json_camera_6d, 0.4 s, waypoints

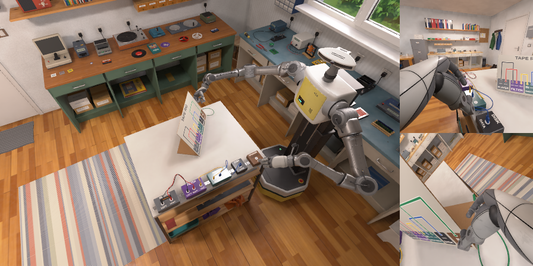R -5 -242 1818, 11 97 -23, -86 21 46, 18, tips 16 27 122, 18 75 124, 6 47 80, -11 43 71. L 377 161 1326, -53 8 84, 83 -11 54, 14, tips 16 -29 122, 17 -73 124, 7 -47 80, -11 -44 71. Base. Camera 1408, -2 -61 -79
{"right": {"position": [-0.005, -0.242, 1.818], "rotation": [-0.496, -0.150, -0.855, -0.862, 0.206, 0.464], "gripper": 0.018, "thumb": [0.016, 0.027, 0.122], "index": [0.018, 0.075, 0.124], "middle": [0.006, 0.047, 0.080], "ring": [-0.011, 0.043, 0.071]}, "left": {"position": [0.377, 0.161, 1.326], "rotation": [-0.137, -0.991, 0.004, 0.835, -0.113, 0.538], "gripper": 0.014, "thumb": [0.016, -0.029, 0.122], "index": [0.017, -0.073, 0.124], "middle": [0.007, -0.047, 0.080], "ring": [-0.011, -0.044, 0.071]}, "base": [0.000, 0.000, 0.000]}

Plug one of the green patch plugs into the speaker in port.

{"right": {"position": [0.002, -0.205, 1.806], "rotation": [-0.502, -0.145, -0.853, -0.859, 0.198, 0.472], "gripper": 0.009, "thumb": [0.015, 0.029, 0.122], "index": [0.018, 0.072, 0.123], "middle": [0.006, 0.047, 0.081], "ring": [-0.011, 0.043, 0.072]}, "left": {"position": [0.377, 0.161, 1.326], "rotation": [-0.137, -0.991, 0.004, 0.835, -0.114, 0.538], "gripper": 0.014, "thumb": [0.016, -0.029, 0.122], "index": [0.017, -0.072, 0.124], "middle": [0.007, -0.047, 0.079], "ring": [-0.011, -0.044, 0.071]}, "base": [0.000, 0.000, 0.000]}
